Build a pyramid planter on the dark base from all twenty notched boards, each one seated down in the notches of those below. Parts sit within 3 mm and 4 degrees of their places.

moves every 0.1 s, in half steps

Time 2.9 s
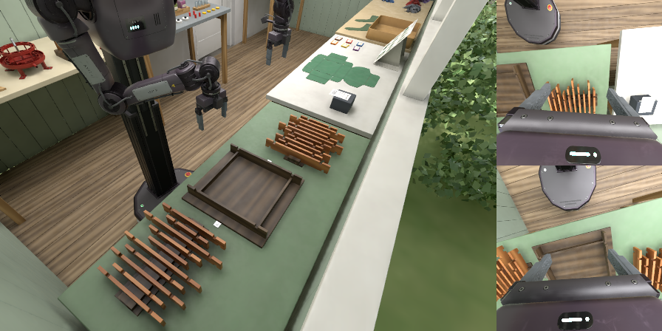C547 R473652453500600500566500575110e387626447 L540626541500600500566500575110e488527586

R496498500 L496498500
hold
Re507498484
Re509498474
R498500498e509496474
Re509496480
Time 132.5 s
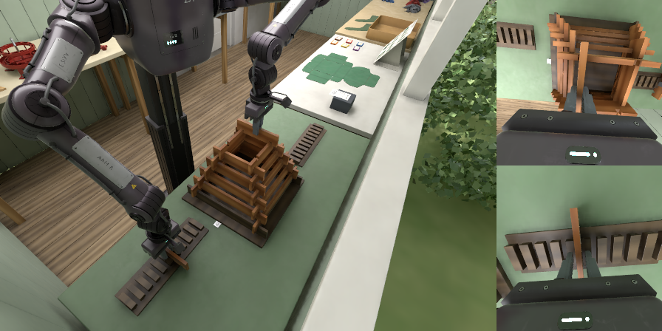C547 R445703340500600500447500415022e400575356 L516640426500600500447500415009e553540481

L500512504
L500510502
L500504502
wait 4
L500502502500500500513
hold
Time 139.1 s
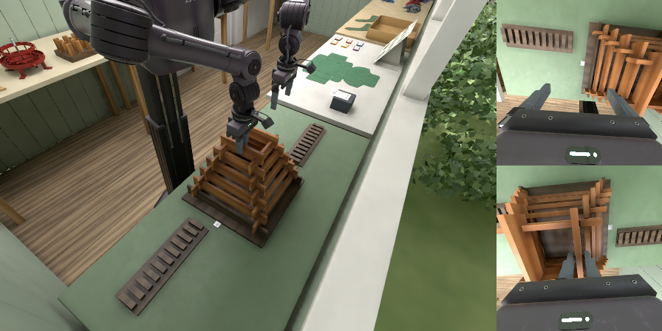C547 R503642404500600500447500415022e447540369 L539630462500600500447500415110e553539530

hold
hold
R498486500
R498466500
R490446490500500500540
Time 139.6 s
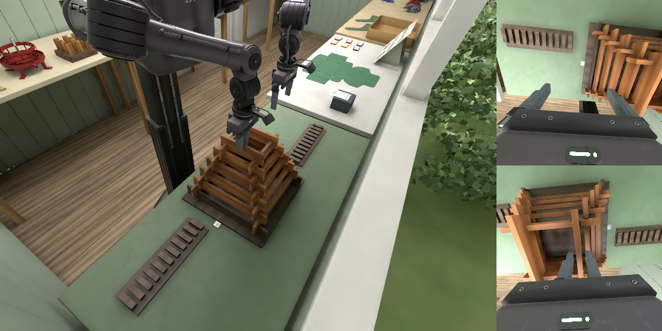C547 R503637404500600500447500415022e446538369 L539630462500600500447500415110e553539530

R477434473500500500540
R464436449500500500540
R451454428500500500540
R445472416500500500540e427480471
R444484412500500500540e427486475
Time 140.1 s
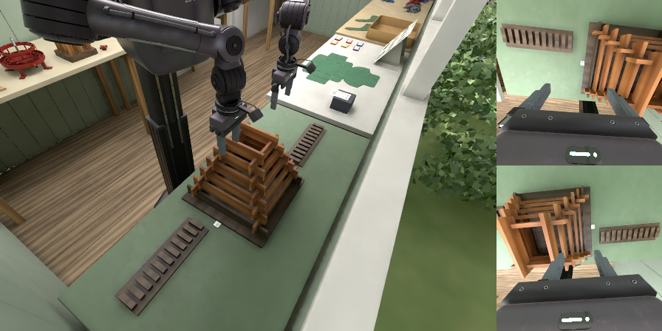C547 R491625387500600500447500415062e429530361 L538630462500600500447500415110e553539530

R444494414500500500540e431496479
R445506418500500500540e433504481
R455518434500500500538
R468528457
R483524477
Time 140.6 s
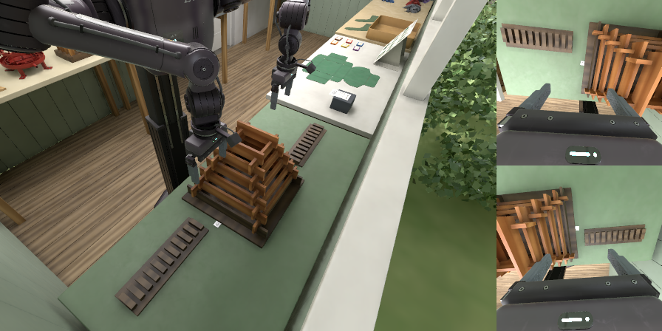C547 R480629369500600500447500415110e413531357 L538630462500600500447500415110e553539531

R494512492
hold
hold
hold
hold
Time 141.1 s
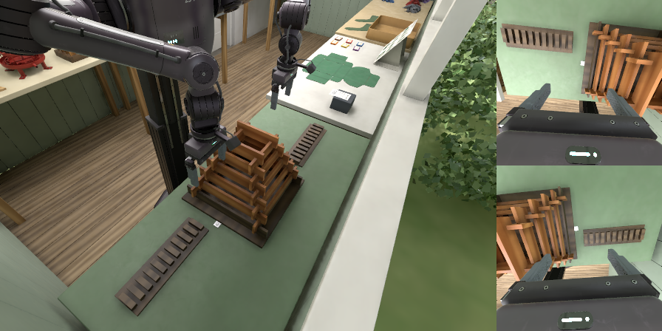C547 R480630369500600500447500415110e412532356 L539630462500600500447500415110e553539531

hold
hold
hold
hold
hold
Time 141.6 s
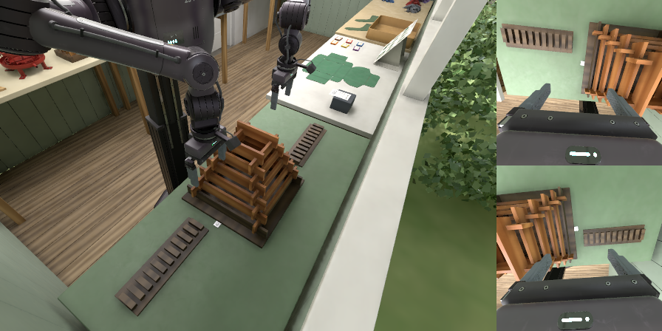C547 R480630369500600500447500415110e412532356 L539630462500600500447500415110e553539531

done
